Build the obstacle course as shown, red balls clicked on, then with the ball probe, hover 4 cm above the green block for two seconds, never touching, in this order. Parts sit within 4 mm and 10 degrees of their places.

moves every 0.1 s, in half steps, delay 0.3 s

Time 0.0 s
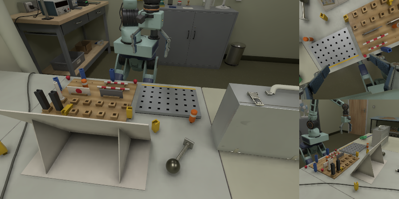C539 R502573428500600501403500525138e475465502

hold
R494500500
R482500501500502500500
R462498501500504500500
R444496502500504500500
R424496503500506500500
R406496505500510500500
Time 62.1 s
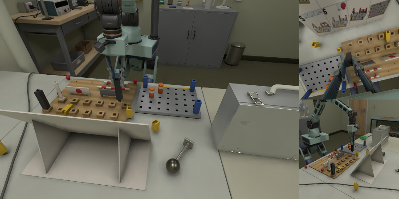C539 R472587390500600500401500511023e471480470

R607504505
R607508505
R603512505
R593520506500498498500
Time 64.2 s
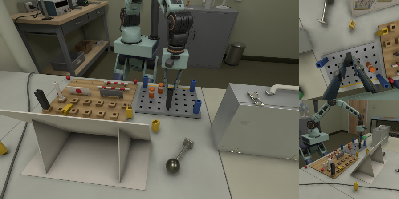C539 R526600392500600501400500510023e494489464

R498510498
R500510500
R500512500
R500512500
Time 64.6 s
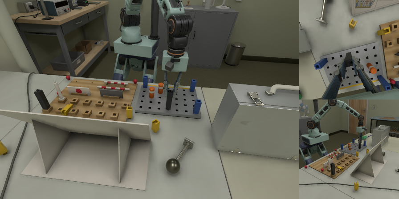C539 R526603393500600501400500510023e494490463

R500512500
R500512500
R500500500
hold
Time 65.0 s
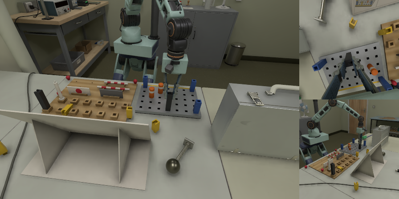C539 R526605392500600501400500510023e495491462

hold
hold
hold
hold
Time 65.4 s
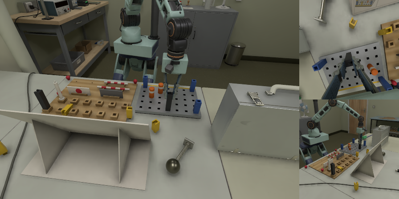C539 R526605392500600501401500510023e495491462

R500500500500500500515
R500502500500500500511
hold
R500500500
hold
R500492500
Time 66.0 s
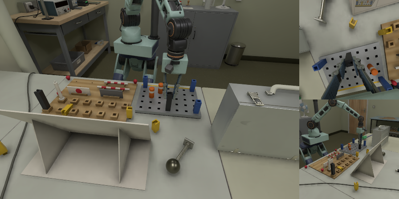C539 R526605392500600501401500510032e495491462

R500484500
R500470500
R500454500
R500448500
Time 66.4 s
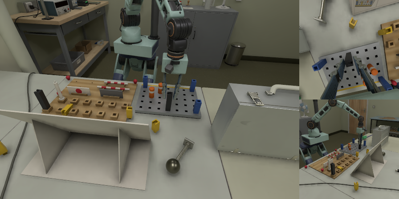C539 R526605393500600501401500510034e495491462

R500452500
R500464500
R500476500
R500488500
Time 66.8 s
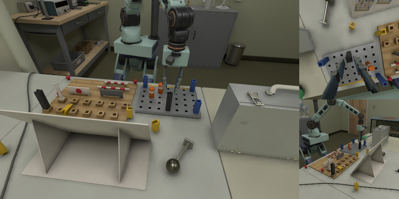C539 R526596393500600500400500510034e493488465

hold
hold
hold
B501498500
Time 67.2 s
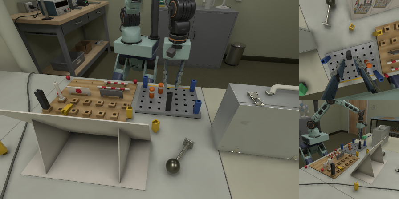C539 R526590393500600501400500510034e493486467

B505493500
B509486500
B514480500
B517474500
B520470500
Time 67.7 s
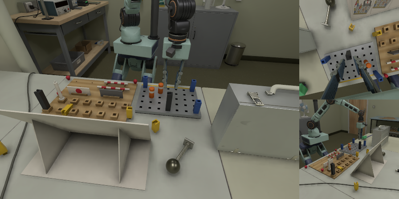C539 R525590392500600501400500510034e491486466

B522467500
B523465500
B523466500
B522468500
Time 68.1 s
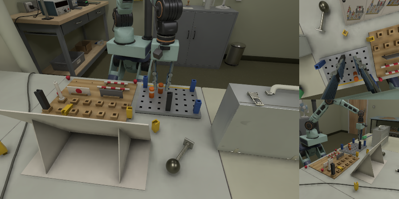C539 R513590388500600501400500510034e480486462

B519472500
B516477500
B512482500
B508488500
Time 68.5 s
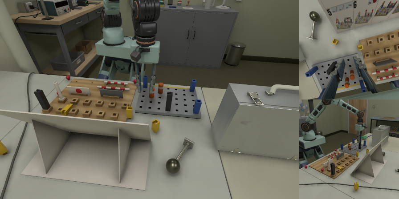C539 R496590382500600501400500510034e463486456

B503494500
hold
hold
hold
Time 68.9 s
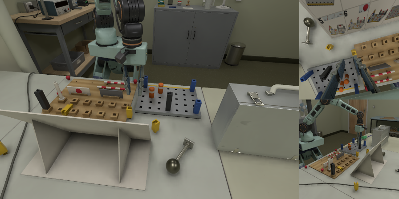C539 R486590379500600501401500510034e453486453

hold
R498496502500496500500
R494494502500488500500
R490490505500480500500
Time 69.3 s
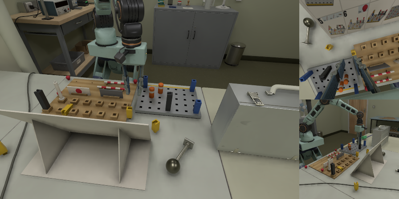C539 R486590379500600501400500510034e453486453

R488488505500472500500
R486488507500462500500
R484492507500454500500
R488502505500450500500
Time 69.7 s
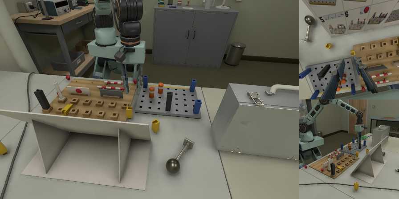C539 R485589379500600501400500502034e452485454

R492514503500448502506
R496522502500448502500
R498524502500446500511
R498520500500448500500
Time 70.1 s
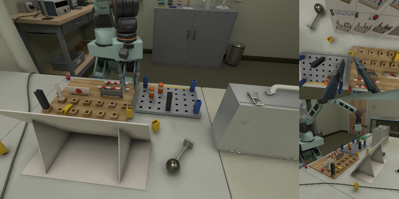C539 R482587381500600500405500470034e448483454

R498520500500448500500
R498522500500446500500
R498522500500446500500
R500522500500448500500
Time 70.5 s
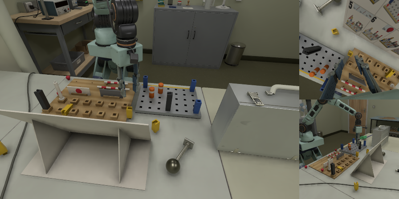C539 R481592381500600500424500435045e446485452

R500522500500450500500
R500522500500454500500
R500522500500458500500
R500520500500466500500
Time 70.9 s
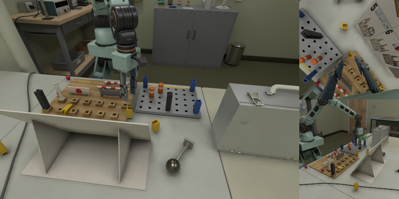C539 R481596381500600500451500413045e443487450

R500518500498474500500
R500518500500482500500
R500516500500490500500
R498514500
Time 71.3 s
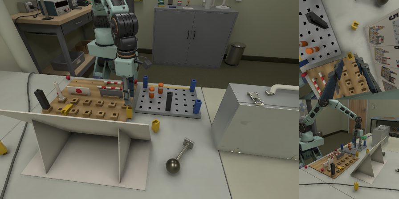C539 R481601381500600500485500401045e441489447

R500508502
R500504500
hold
hold
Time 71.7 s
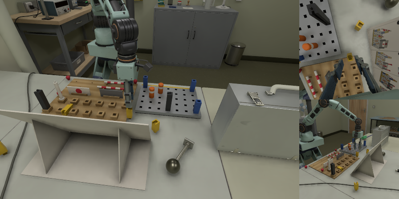C539 R481605381500600500495500400045e441490446

hold
R498506498
R496512496
R494522496
R494530496
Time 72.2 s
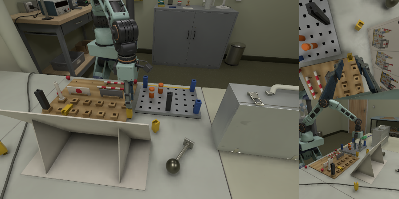C539 R481606381500600500494500400045e441490446

R496536496502500500500
R498536498
R500532500
R502524502
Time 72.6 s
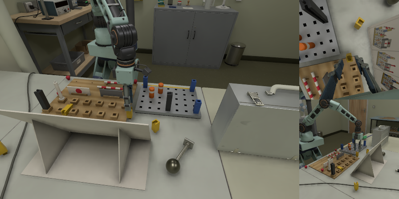C539 R480610380500600500494500400045e441492444

R500518500
R500512500
hold
R500500500
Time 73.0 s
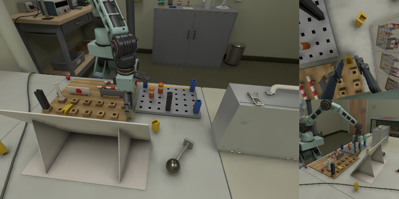C539 R480617380500600501494501400045e442496441

R500500498500502500467
hold
R500500500500500500500
hold
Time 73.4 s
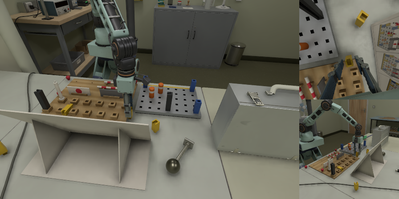C539 R480618380500600501494501400045e442496440

hold
hold
hold
hold
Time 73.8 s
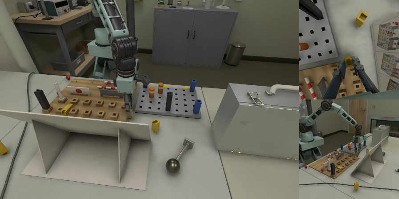C539 R480618380500600501494501400023e442496440

R500488500
R500474502
R506456506500508500500
R515444515500518500500
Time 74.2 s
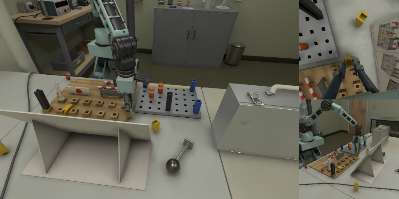C539 R480618380500600501494501400023e442496440

R536438534500530500500
R556444552500540500500
R568458561500546500500
R573472565500550500500
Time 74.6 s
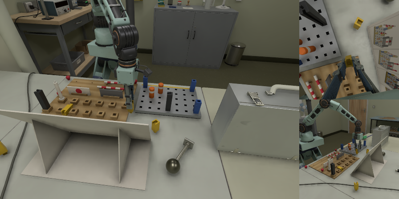C539 R482608382500600500484500401023e442492444

R568484561502552500500
R566490559502552498500
R562494556500552498500
R562498558500552498500
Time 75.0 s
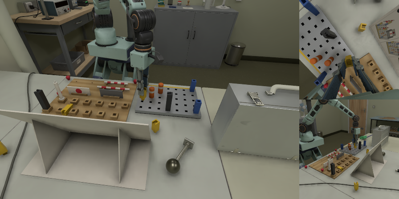C539 R495600394500600499456500410023e450484454

R562498558502552500500
R564500558502552500500
R564502556500550500500
R566504559500550498500
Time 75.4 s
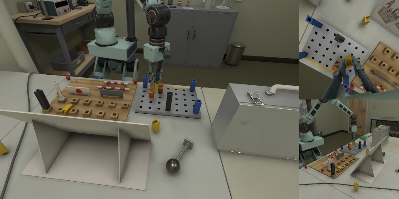C539 R510599408501600500421500438023e458481461

R569506563500550498500
R569510563500550500500
R571516563500544500500
R564522556500538498500
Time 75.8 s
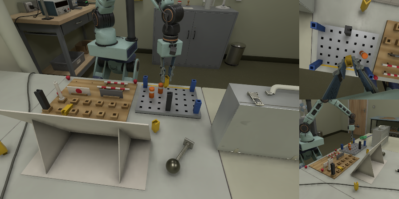C539 R524599421500600500404500472023e466481468

R547530543500528498500
R530536528500520498500
R517534515
R504526504
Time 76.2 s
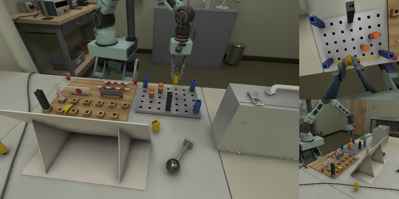C539 R539603434500600499400500503023e476484474

R500516498
R500510498
R500506500
hold
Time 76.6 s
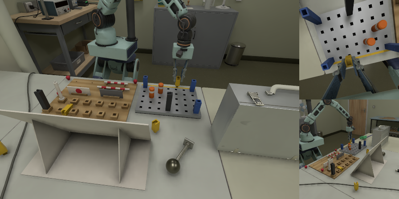C539 R541610436500600499400500509023e481487474

hold
hold
R498502500502502502500
R496506500
R496510498502502502500
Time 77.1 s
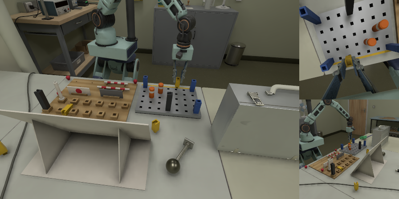C539 R541611436500600499400500509023e481488474

R498510498
R500510500
R500512500
R500512500
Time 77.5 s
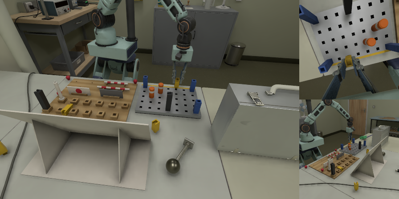C539 R541612436499600501401499511023e482488473

R498512500
R498512500
R498512500
R498512500
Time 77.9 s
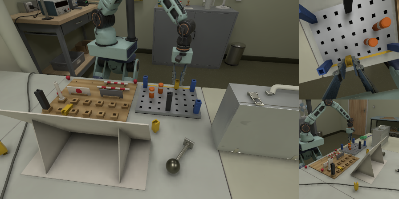C539 R541615436499600501401499511023e483490472

R498512500
R498508500
R500500500500500500500
hold
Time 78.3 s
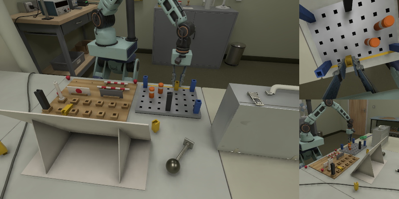C539 R541617436499600501401499511023e483491472

hold
hold
hold
hold
R500500500500500502515
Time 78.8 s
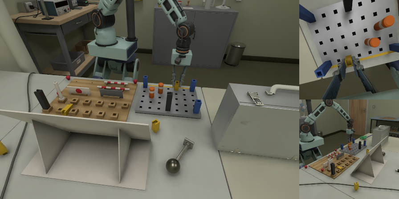C539 R541617436500600501401500511023e483491472

R500500500500500502511
hold
R500500500
hold
R500492500
R500480500
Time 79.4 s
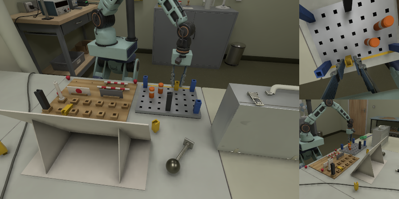C539 R541617436499600501401499511034e484491472

R498458500500502500500
R496438500500504500500
R479424493500510500500
R459416487500516500500
